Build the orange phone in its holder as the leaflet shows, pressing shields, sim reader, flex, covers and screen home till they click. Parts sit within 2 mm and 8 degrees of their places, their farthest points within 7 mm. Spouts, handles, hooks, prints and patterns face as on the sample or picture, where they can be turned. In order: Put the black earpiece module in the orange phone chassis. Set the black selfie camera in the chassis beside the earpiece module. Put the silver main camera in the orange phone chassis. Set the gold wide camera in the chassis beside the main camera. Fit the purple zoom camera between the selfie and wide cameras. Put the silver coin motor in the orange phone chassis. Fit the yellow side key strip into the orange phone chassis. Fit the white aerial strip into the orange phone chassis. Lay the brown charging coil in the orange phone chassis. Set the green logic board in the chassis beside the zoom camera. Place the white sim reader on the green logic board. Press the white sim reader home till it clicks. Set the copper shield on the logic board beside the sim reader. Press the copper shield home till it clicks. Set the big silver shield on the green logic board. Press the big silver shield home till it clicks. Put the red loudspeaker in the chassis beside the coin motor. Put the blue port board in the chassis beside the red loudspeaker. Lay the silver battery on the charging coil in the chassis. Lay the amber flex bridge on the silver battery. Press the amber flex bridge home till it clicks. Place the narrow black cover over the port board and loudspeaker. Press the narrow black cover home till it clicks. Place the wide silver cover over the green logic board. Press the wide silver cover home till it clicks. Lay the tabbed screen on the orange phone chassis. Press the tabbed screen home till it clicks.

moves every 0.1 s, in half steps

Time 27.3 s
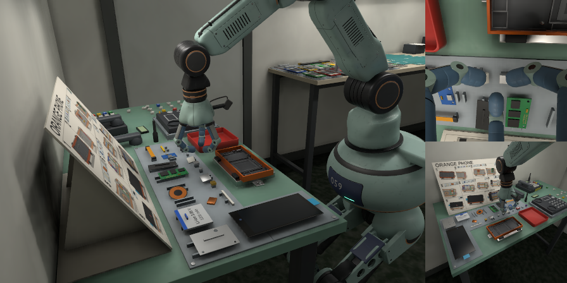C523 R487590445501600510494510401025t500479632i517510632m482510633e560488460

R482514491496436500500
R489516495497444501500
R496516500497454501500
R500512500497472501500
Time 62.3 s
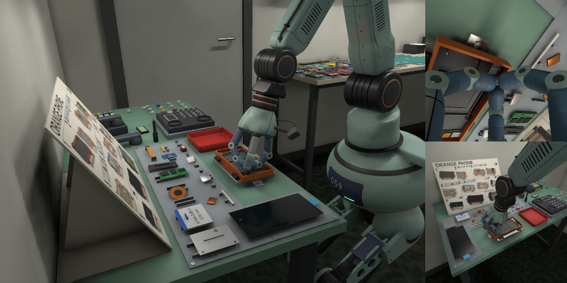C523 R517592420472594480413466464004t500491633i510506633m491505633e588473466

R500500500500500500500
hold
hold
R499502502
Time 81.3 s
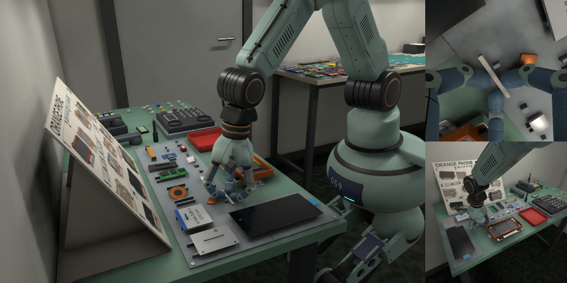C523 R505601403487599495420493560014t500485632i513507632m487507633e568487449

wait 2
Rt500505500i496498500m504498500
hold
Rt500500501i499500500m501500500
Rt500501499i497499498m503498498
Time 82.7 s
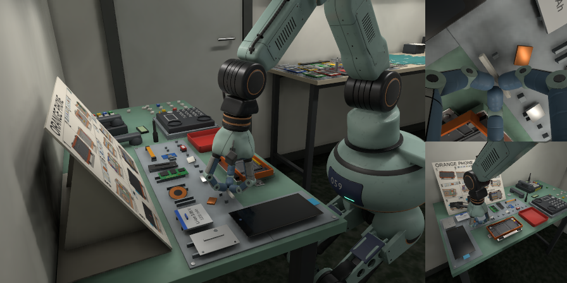C523 R506595404486599496420492560006t500489632i510506632m491504632e571484451

R514452553515500507500
R512476576518500509500
R511494586519500507500
R509500585519500507500
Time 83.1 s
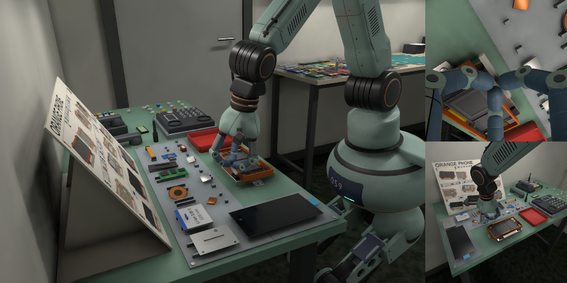C523 R508589417481598506421482559006t500489632i510506632m491504632e578479458

R508504571518500509500
R506510548518500509500
R503510525516500505500
R501506510508500502500
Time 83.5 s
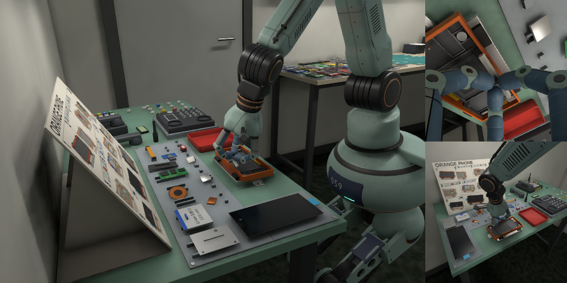C523 R509590431475595520423469555006t500489632i510506632m491504632e580477459

hold
hold
hold
R500500500509506489500
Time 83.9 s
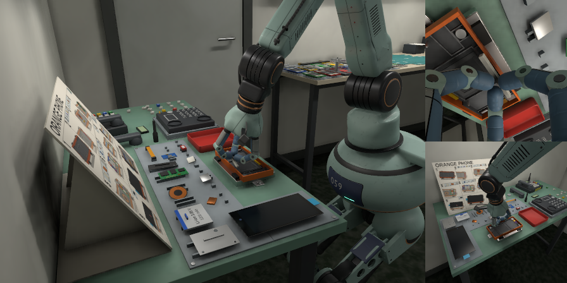C523 R509590432475595520423468555006t500489632i510506632m491504632e580477459

R497502501517510475500
R496504500519510472500
R497504501518510474500
R500506500512508484500
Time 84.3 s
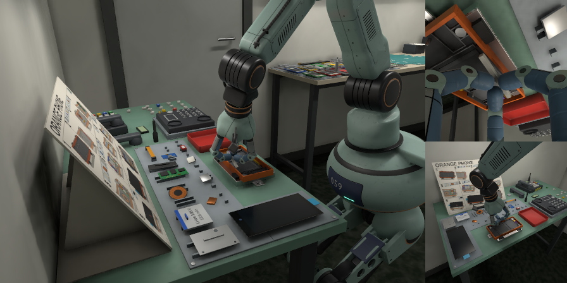C523 R510591432493594532422475556006t500489632i510506632m491504632e571483453

R500510500
R500510500
R500508500
R500506500
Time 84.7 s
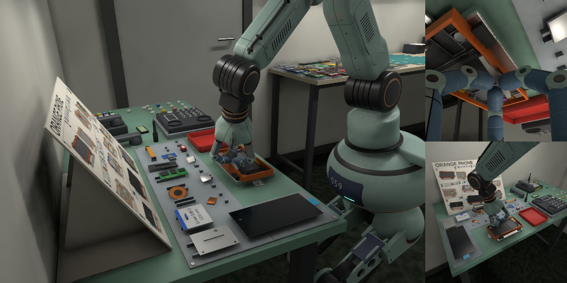C523 R510593432498593536422476558006t500489632i510506632m491504632e569485451

hold
hold
hold
R501500498500500496500
R502500497501500494500
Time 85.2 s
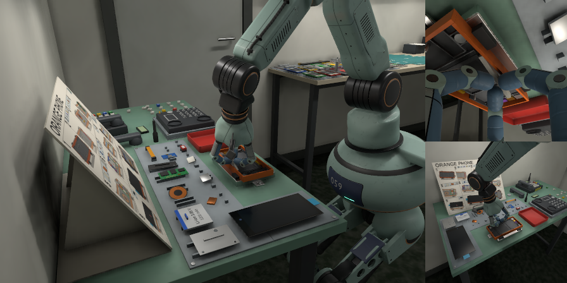C523 R510593432499593536421477558006t500489632i510506632m491504632e569485451

hold
hold
hold
R500500500499500502500
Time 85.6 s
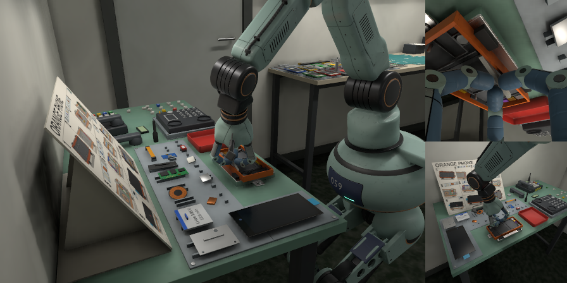C523 R510593432500593536421478557006t500489632i510506632m491504632e568486451

R500500500500500504500
R500500500500500504500
hold
hold
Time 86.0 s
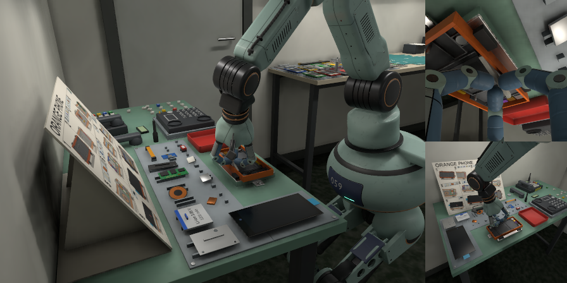C523 R510593432498593536422476558006t500489632i510506632m491504632e569485451

R500500500498500503500
R500500500497500505500
hold
hold
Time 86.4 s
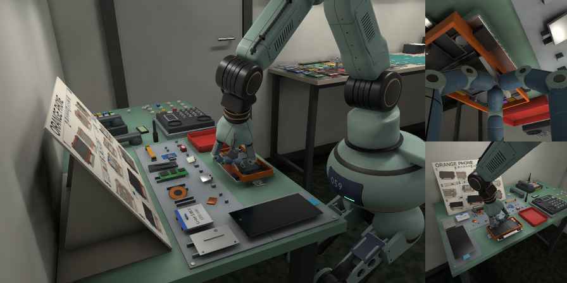C523 R510593432496594535422475558006t500489632i510506632m491504632e570485452

hold
R500500500
R500504500
hold
R500502500
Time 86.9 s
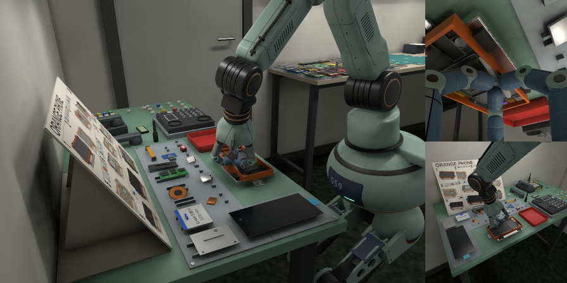C523 R510594432496594535422475558006t500489632i510506632m491504632e570485452

hold
hold
R500500500499500502500
R500500500498500503500
hold
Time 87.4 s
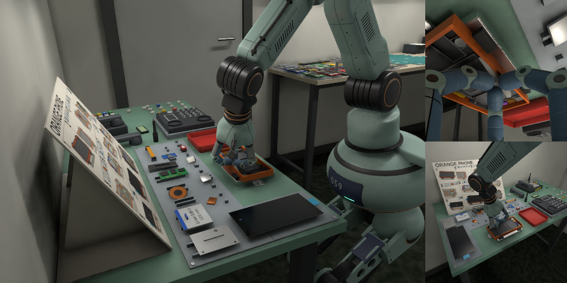C523 R510594432495594534423475558006t500489632i510506632m491504632e570484452

hold
hold
R500500500503498495500
R500500500504498490500
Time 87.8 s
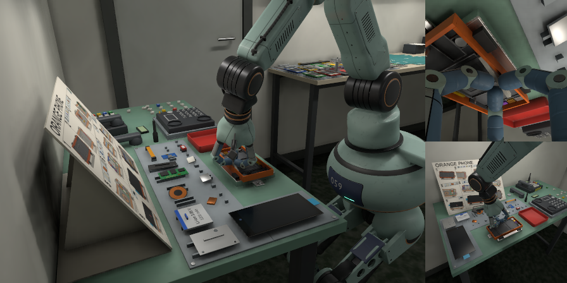C523 R510594432496594535422475557006t500489632i510506632m491504632e570485452

hold
R500500500501500498500
hold
hold
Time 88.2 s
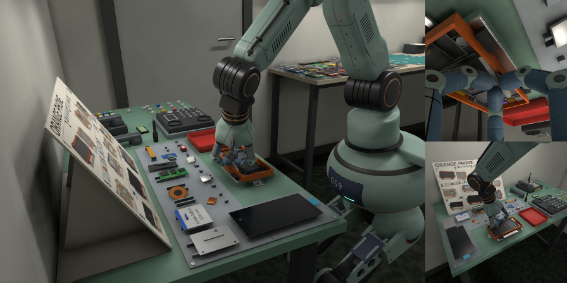C523 R510594432498593536421477557006t500489632i510506632m491504632e569485451

R500502500
Ri498498498m501501500
R500502500
hold
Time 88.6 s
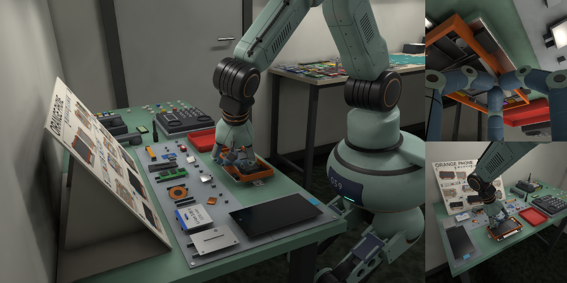C523 R510594432498593536421477557006t500489632i510506632m491504632e569486451

hold
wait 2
R501500503
R501500503506500501500
R500500500510500504500
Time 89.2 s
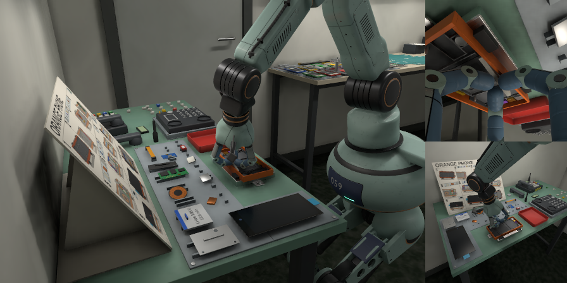C523 R510594432498592538421475556006t500489632i510506632m491505632e569486451

R499500497507500504500
hold
hold
R499500502
R499498502i497499498
